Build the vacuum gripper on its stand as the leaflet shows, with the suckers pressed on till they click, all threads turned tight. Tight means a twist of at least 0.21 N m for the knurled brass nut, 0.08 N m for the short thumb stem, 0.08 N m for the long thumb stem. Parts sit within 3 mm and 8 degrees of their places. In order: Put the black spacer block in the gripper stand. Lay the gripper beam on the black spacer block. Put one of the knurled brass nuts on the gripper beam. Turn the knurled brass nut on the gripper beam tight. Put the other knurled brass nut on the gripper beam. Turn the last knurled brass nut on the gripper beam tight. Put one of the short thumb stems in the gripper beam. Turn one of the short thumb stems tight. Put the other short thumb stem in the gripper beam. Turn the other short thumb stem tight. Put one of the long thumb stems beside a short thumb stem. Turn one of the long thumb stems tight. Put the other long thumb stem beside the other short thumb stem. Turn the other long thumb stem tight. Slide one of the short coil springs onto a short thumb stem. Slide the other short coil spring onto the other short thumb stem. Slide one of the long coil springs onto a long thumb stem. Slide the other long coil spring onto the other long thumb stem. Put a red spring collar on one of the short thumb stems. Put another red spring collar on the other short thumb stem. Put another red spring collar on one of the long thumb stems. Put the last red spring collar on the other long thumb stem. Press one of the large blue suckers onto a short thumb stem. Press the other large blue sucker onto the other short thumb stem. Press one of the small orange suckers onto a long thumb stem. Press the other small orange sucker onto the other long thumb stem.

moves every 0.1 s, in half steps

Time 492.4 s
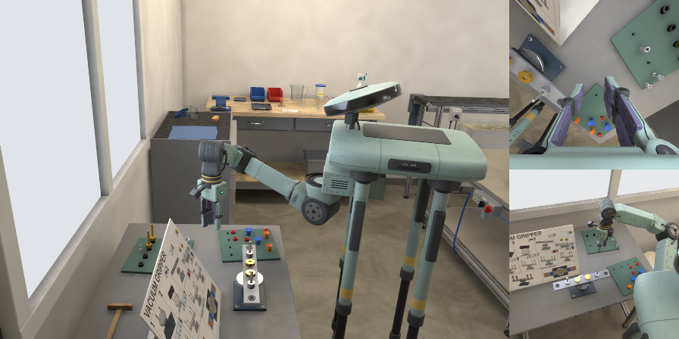C521 R467669565501600500419501558034e489642645

R395518545500408503500e510498515
R394522546500406503500e507496509
R395526545500406503500e507490505
R395524545500408503500e499496496
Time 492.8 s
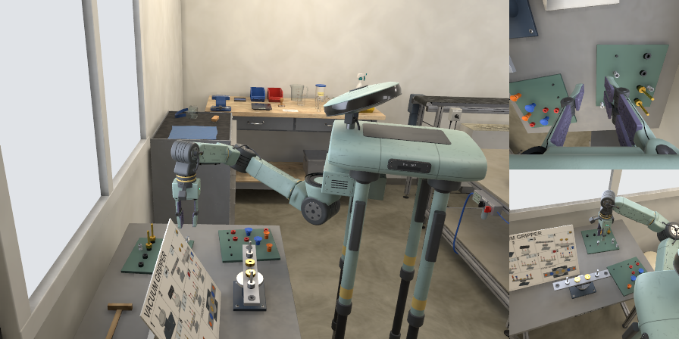C521 R448673573502600500400502504034e490641647

R394526546500404503500e494498489
R394530546500406503500e486510483
R395532545501402504500e487500477
R403534542501402504500e487500474
